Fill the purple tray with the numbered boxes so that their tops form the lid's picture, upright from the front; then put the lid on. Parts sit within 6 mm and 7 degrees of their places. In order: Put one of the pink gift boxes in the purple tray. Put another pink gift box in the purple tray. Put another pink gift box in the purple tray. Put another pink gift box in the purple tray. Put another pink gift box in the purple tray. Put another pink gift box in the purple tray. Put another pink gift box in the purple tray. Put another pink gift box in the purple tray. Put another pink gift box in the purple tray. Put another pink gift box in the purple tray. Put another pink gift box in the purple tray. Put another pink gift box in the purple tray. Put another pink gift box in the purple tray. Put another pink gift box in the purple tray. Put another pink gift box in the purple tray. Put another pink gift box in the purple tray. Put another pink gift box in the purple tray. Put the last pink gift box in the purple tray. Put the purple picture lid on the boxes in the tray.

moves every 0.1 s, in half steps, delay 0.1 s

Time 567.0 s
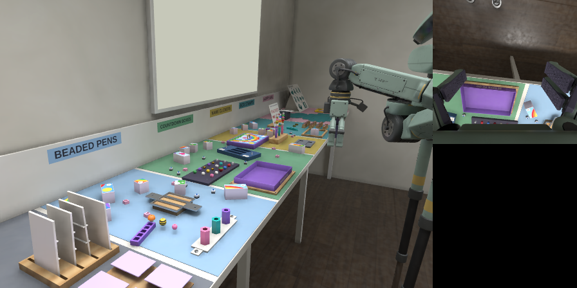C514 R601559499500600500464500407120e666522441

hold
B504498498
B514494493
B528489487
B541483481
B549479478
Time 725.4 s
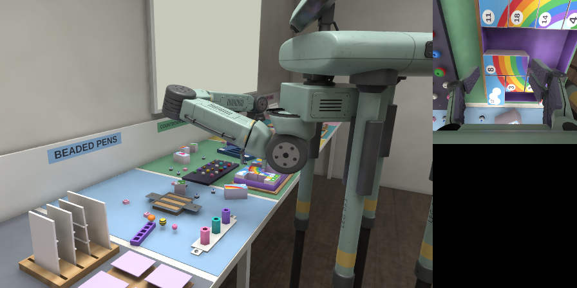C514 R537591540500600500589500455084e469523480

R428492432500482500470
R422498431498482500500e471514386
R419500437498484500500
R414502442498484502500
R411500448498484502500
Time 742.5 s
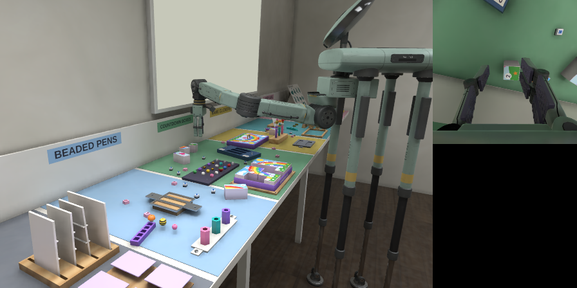C514 R475584639501600500474500403054e533537572

R478522499500508502500
R491512503
hold
hold
hold
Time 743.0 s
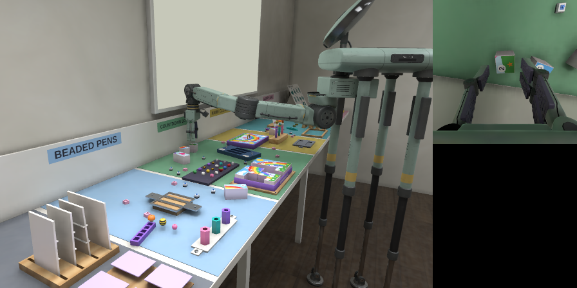C514 R468589638500600500468500405054e532540575

R498514500500496500500
R496528499500492500500
R498536498
R500536498
R500528500500498500500
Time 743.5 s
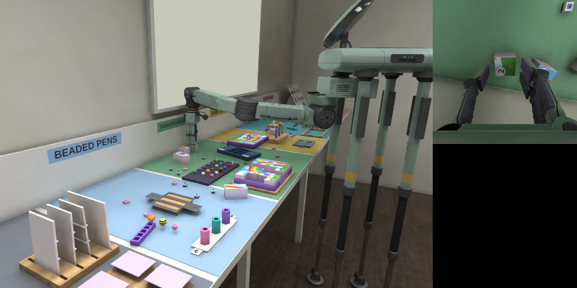C514 R468594638500600500471500404054e532542575

R500516502
R500506500
hold
R500500500500500500482
hold
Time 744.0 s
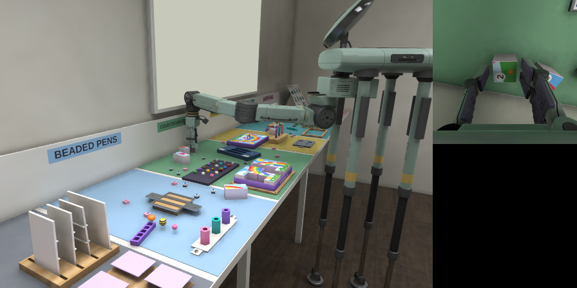C514 R468598637500600500472500404054e532544574

hold
hold
hold
hold
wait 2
R500486500
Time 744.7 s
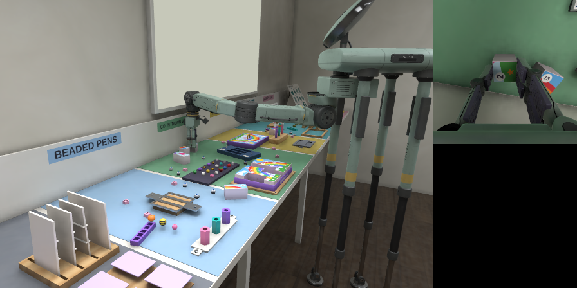C514 R468598638500600500472500404039e532544574

R500466498
R505442493500498500500
R513424484500492500500
R532430463500482500500
R552444439500472500500
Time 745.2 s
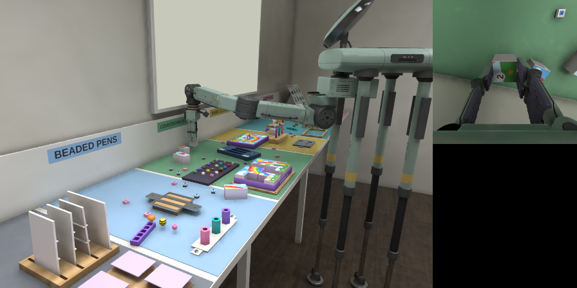C514 R469587636500600500474500403039e533538573

R565468421500470500500
R570490416500470498500
R573500412500470498500e557478398
R573502412500472498500e564474403
R575500413501472496500
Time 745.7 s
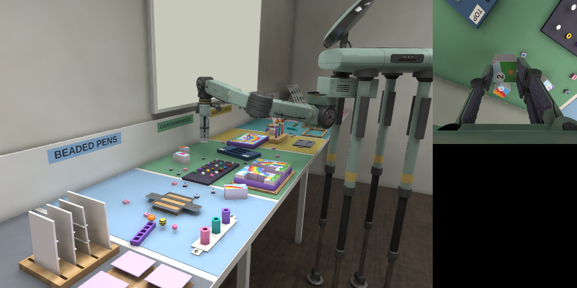C514 R486579616499600500501500400039e544533547

R575502411501470496500
R573502412498470498500
R575502413498472498500
R575500413500472498500
R572500414500472498500
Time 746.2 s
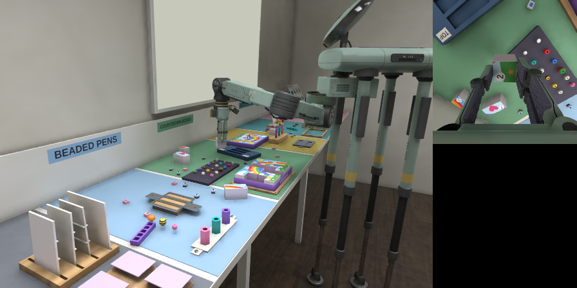C514 R506579592499600500528500404039e565531524

R572500414500472498500
R573500412500470498500
R573500410500470498500
R572502414500472498500
R572502414500472498500
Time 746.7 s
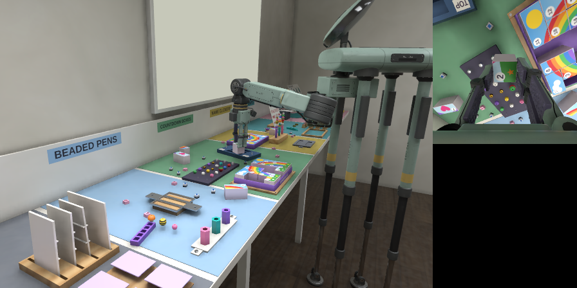C514 R526579569499600500553500415039e593532509

R572500414498472498500e622486483
R573500412498472498500e628470496
R573500412500470500500e625486504
R573500412500470500500
R570500416500470498500
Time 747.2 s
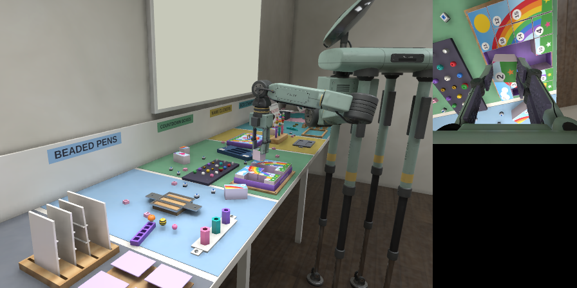C514 R546579546500600500573500432039e626530505

R560506428498470498500
R543512446498474500500
R525520470
R508522489500496500500
R500514500
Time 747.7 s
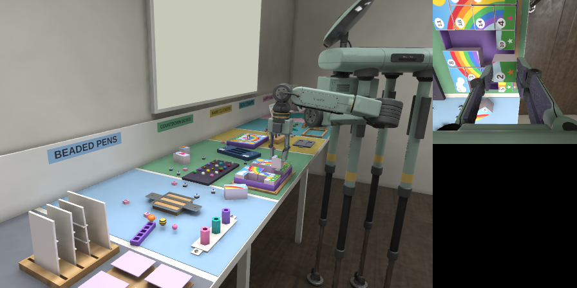C514 R561581529500600500587500451039e647535508

R500506502
hold
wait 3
R498500500
R498500498
hold
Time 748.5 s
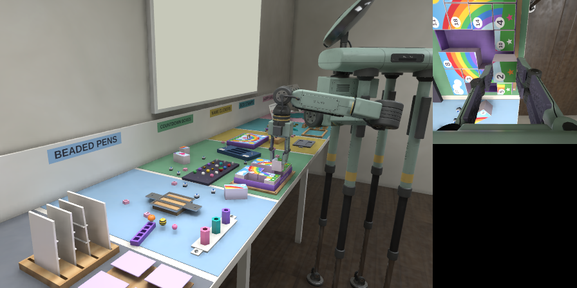C514 R560583529500600500587500451039e647536508

hold
hold
R502506502
R502514502
R502520500
R500520500
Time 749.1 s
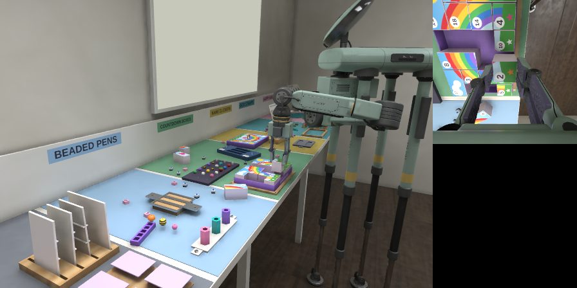C514 R561585529500600500587500451039e648537508

R498518502
R495516503
R496518501
R500522500
R502530500
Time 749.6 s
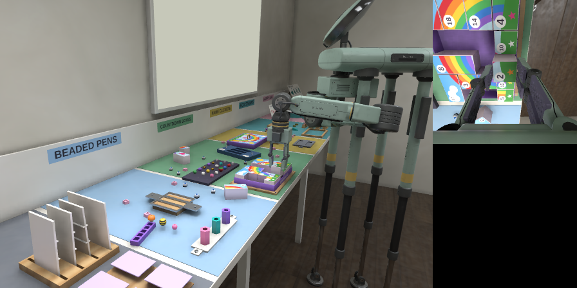C514 R560590529500600500587500451039e647539508

R504534499
R502526500
R500516500
R500508500
hold
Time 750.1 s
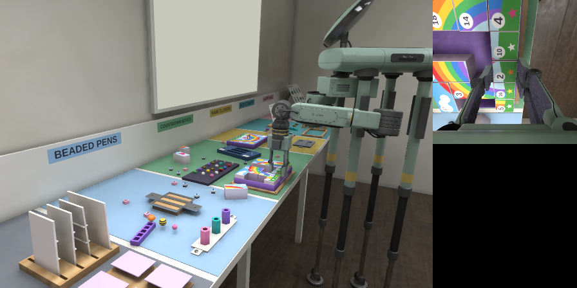C514 R560597529500600500587500451039e648543508

hold
R500500500500500500510
R500500500500500500505
hold
hold
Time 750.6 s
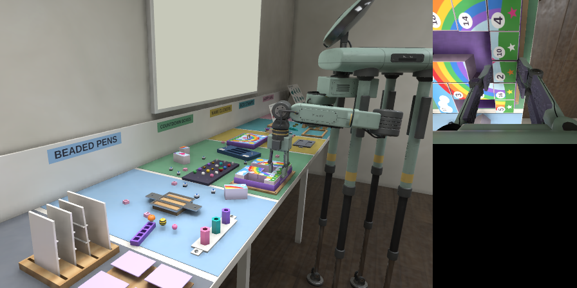C514 R561597529500600500587500451044e648543508

R500492500
R500478500
R493462505
R481448515
R462454535500502498500
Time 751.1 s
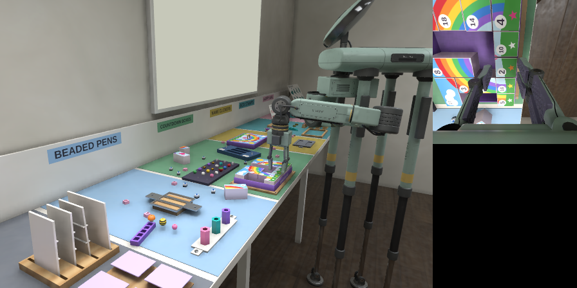C514 R559591530500600500587500451044e647540508

R439480555500504498500
R420496570500504500510
R415502576500504500500
R415500578500504500500
R415500576500504502500
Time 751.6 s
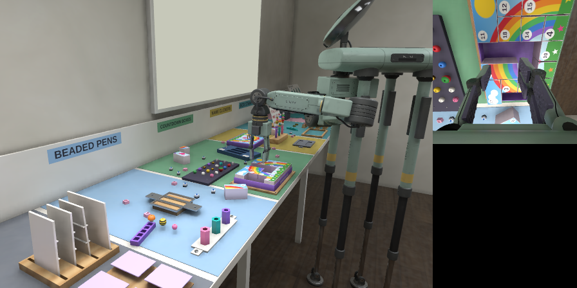C514 R541587546501600500586499448051e623533504

R415500576502504502500
R415500576
R415500574500504502500
R415502574500504502500
R417502574502504502500
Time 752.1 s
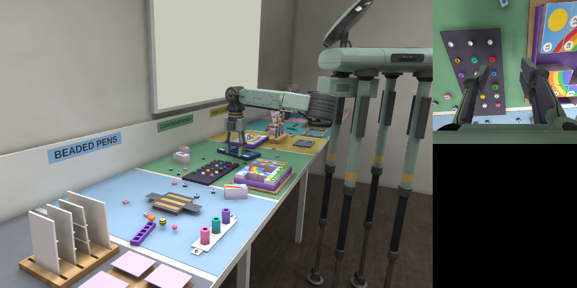C514 R518586567501600499584499445054e591530510

R415500576
R418500572500504502500
R418500572
R415500574500504502500
R415500574500504502500
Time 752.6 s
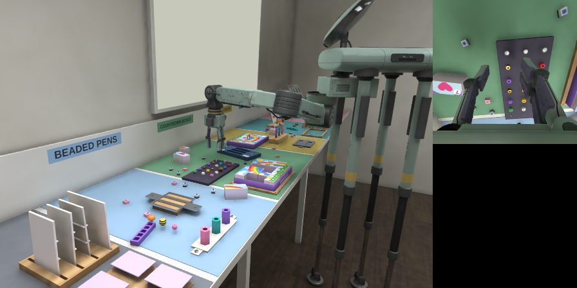C514 R495587587501600500582499443054e564529525

R418500572500504502500
R415502574
R413502575502504502500
R416502572
R420502568500504502500
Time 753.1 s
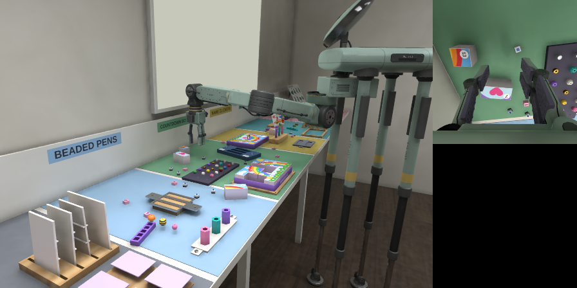C514 R472587608501600500580499440054e543531549

R430508560500504502500
R446510544
R466510525499502504500
R482508511
R493506503
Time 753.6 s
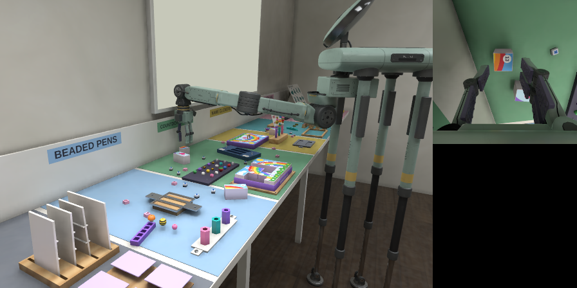C514 R457588620501600500578499438054e533534572

hold
hold
hold
R502512500
R504526503
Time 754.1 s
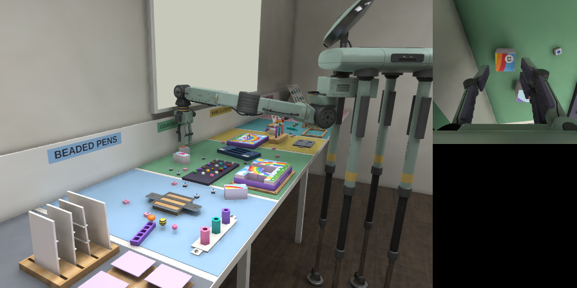C514 R457589621500600500578500438054e533535573

R504536503
R502536500
R500526500
R500516500
R500508500
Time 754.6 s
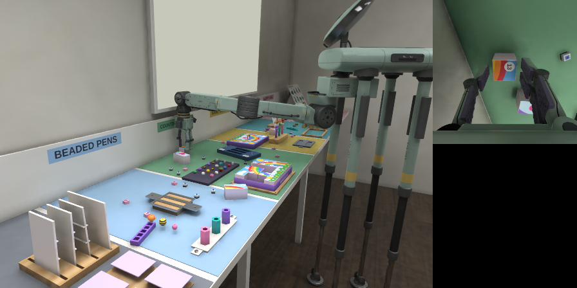C514 R458597621500600500578500438054e533539571

hold
hold
R500498500500500500482
hold
hold
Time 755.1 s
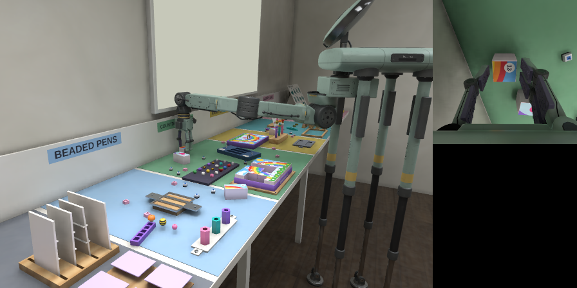C514 R458598621500600500578500438050e533539571

hold
hold
hold
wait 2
R502488498500496500500
R505470495500490500500
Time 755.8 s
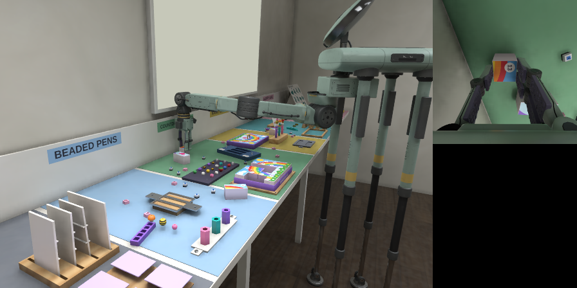C514 R458598621500600500578500438039e533539571

R512448490500480500500
R518432487500474500500
R523430479500468500500
R528442474500464498500
R531462472502462498500
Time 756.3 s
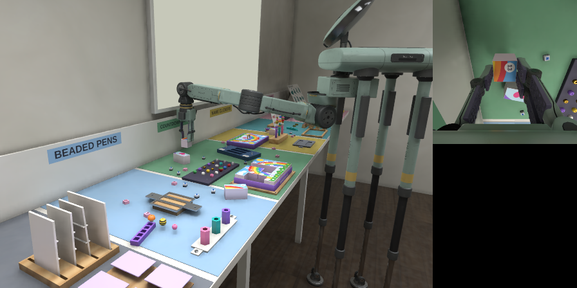C514 R461584618499600499589500454039e536531567

R533486473500462498500
R533498471500462498500
R533500471500462500500
R533500471500462500500
R533500473500464498500
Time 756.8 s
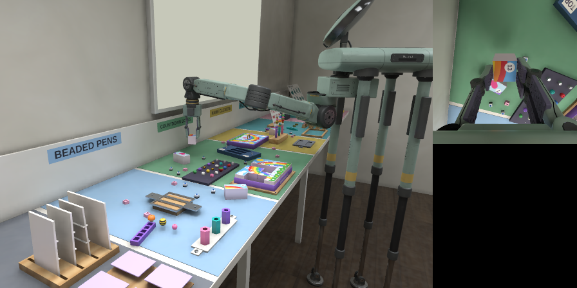C514 R470579610500600500599500489039e542526555

R535500473500462498500
R533500473500462500500
R533500471500462500500
R533500471500464498500
R533500471500462498500
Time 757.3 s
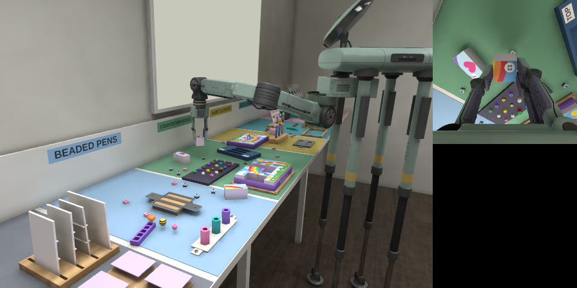C514 R479579602499600500597501525039e549524544

R533500473500462500500
R535500471500462500500e533480471
R533498471500464498500e533482473
R533500471500462498500e527506468
R533500473500462500500e526516466
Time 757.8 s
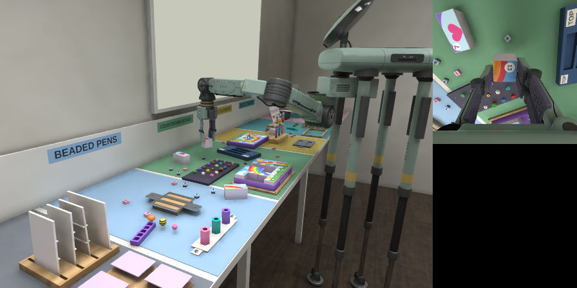C514 R489579595500600500582500557039e557519536

R533500471500464500500e529502470
R533500471500462500500e533492473
R533500473500462498500
R533500473500464498500
R533500471500464500500e531512470
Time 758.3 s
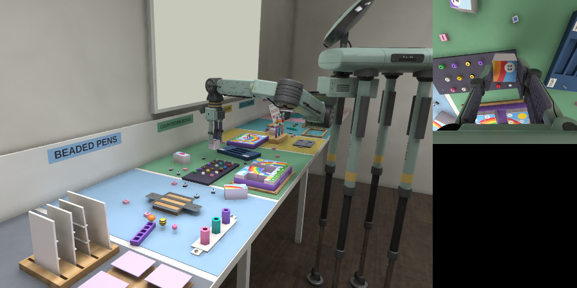C514 R498579587500600500557500582039e566520527

R535498471500462500500e529520470
R533500473500462498500e532506475
R533500473500462498500e536492479
R533500473498464500500e537488482
R533500471498464500500
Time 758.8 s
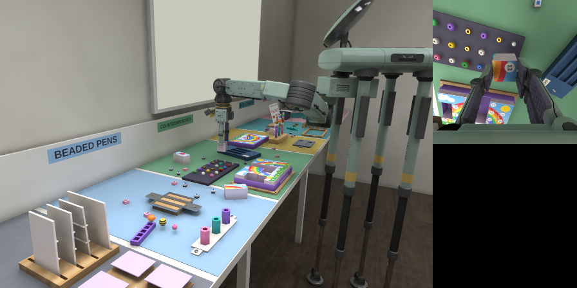C514 R507579579500600500524500597039e576521520

R533500471500462498500e540500480
R533500473500464498500e532522475
R533500471500462500500e536520475
R533500473500462500500
R535500471500462500500
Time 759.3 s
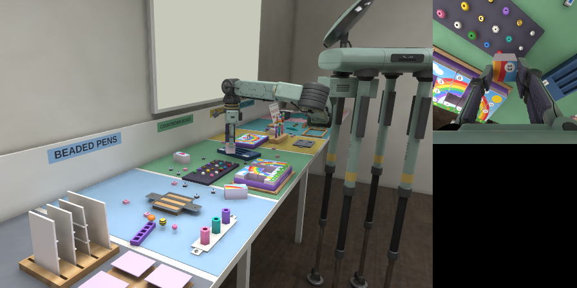C514 R516579572500600500489500599039e586522514

R533500473500464500500
R533500473500464498500
R533500473500462498500
R533500471500462500500
R533500471500464500500
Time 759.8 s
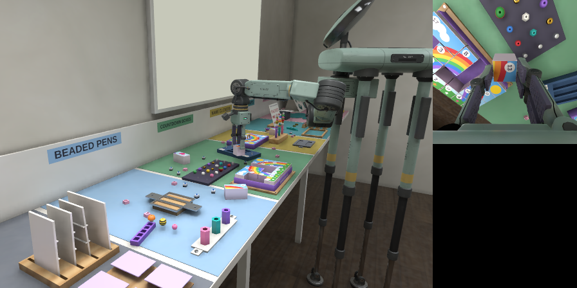C514 R525579564500600500454500589039e599519511

R533500473500464498500e539520484
R533500473500462498500e535530483
R531502472498462500500e540512490
R528504474498464500500
R523512481500468500500
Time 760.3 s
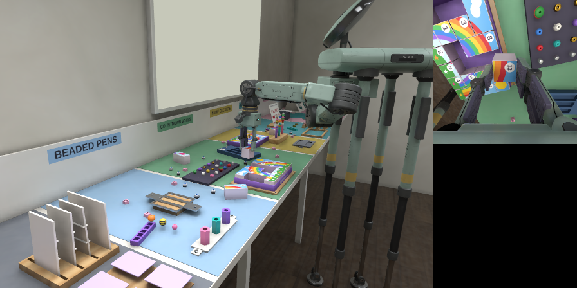C514 R534579556500600500426500567039e611522508

R517520484500472498500
R512520490500482498500
R507514495500490500500
R502506498500494502500
hold
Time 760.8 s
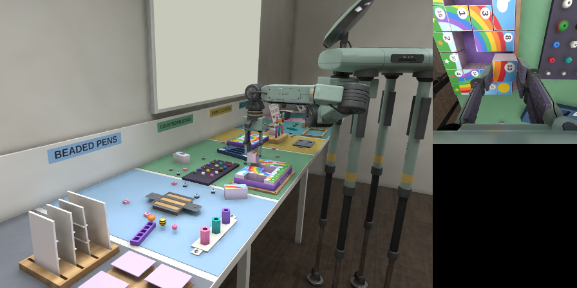C514 R539583553501600500413500549039e617522508

R500500500
hold
hold
R502508500
R502514502
R502518502
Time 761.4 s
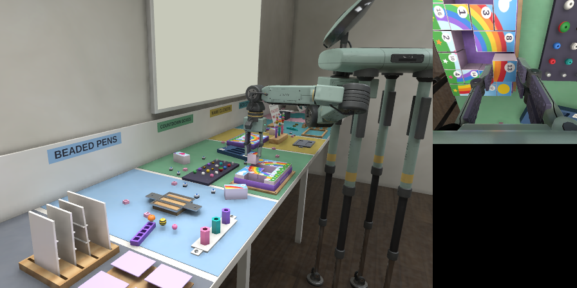C514 R539584553500600500412500548039e617522507

R500520500
R500518498
R502514498
R502518498
R502524500
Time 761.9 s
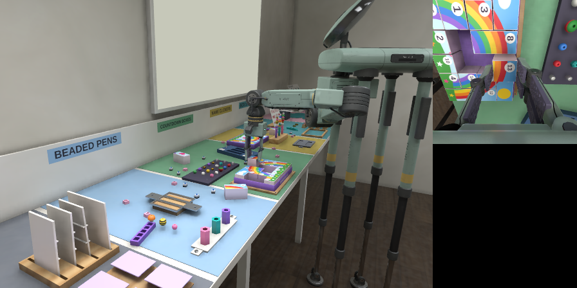C514 R539589553500600500413500548039e617524507

R500530502
R498534502
R498526502
R500514500
R500506500
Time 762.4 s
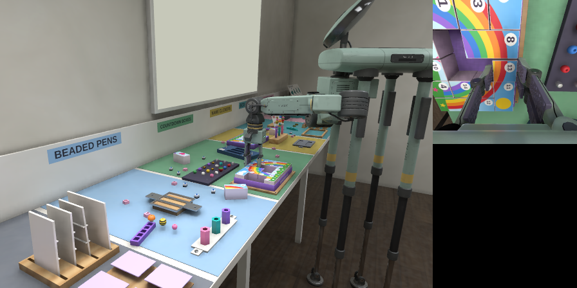C514 R539597553500600500412500548039e616527506

hold
hold
R500502500500500500510
R500502500500500500505
hold
hold
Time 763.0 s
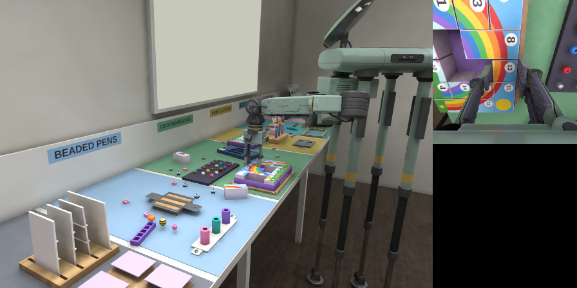C514 R539597553500600500412500548043e616528506

R500490500
R500478500
R504464513500506500500
R511452536500514500500
R516458563500520500500
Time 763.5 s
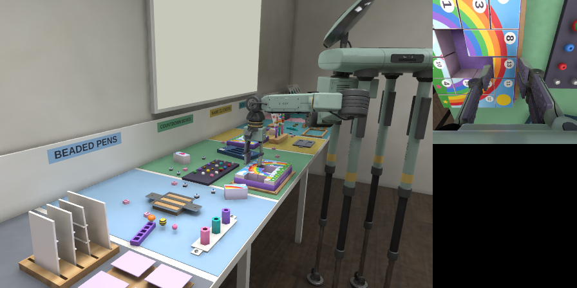C514 R539593554500600500413500550044e617526506

R520478588500524498500
R522492603500526498510e438488510
R520498604500524500500
R517500608500524500500e414492521
R514502605502524500500e399518525
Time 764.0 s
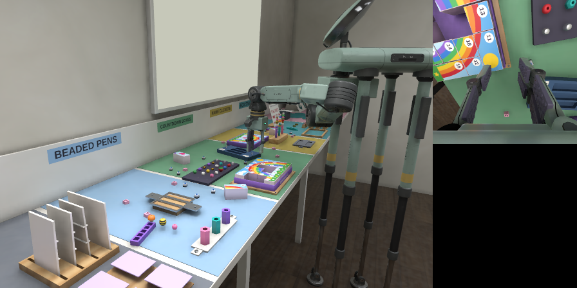C514 R545586577500600499426500568050e604520510

R513502607502524498500e392518532
R511500607502522498500e393496548
R511500609500524500500e395482562
R511500609502524500500e391502572
R509500607502524500500e391522576
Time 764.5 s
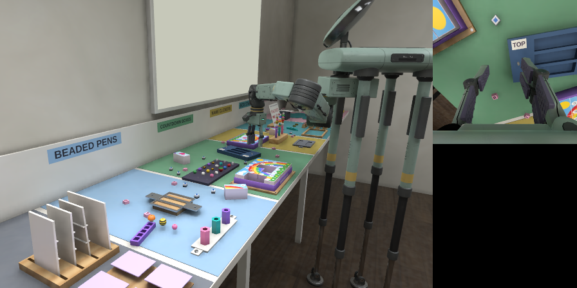C514 R548587607500600499443501582054e575519521

R508500606502524500500e401510588
R509500607502522500500e416494596
R509500609502522500500e427488606
R509500607502524500500e437492605
R511500607502524500500e444498609
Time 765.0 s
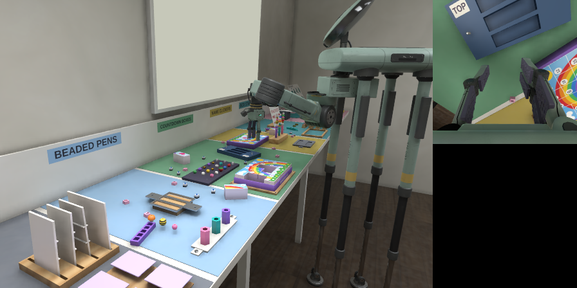C514 R550587636500600499463501593054e549520546

R512500605502524500500e446520609
R514500605502524500500e450538612
R516500606502522500500e464526612
R520500604500522500500e478510612
R522500603500524500500
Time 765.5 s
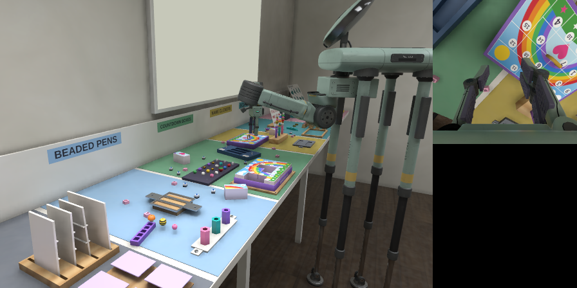C514 R554587666500600500485500599054e535524578

R524500603502524500500
R529500602502522500500
R533500600502524500500
R537500601502524500500
R541500600504524501500
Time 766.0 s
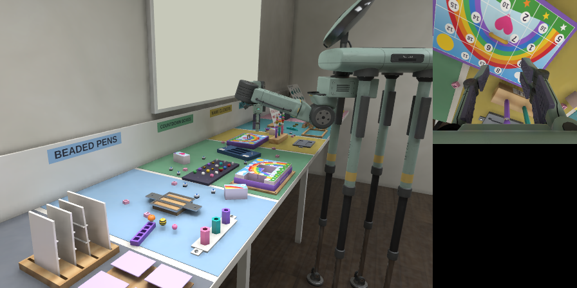C514 R562587694501600499507501600054e534525609

R545500598502524500500
R548498595502524500500
R552498591502522500500
R559500588502522500500
R563500587502524500500
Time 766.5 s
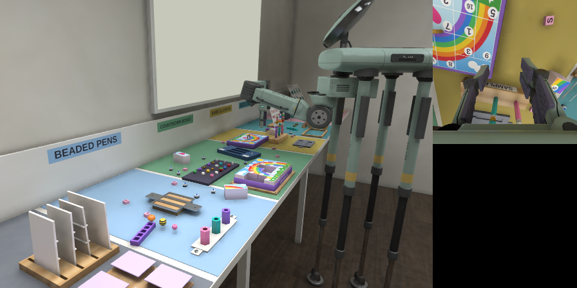C514 R574587721501600499529501596054e544527636

R568500584504524501500
R565502573504524501500
R559506562502524500500
R543508545502520500500
R528508529502514500500
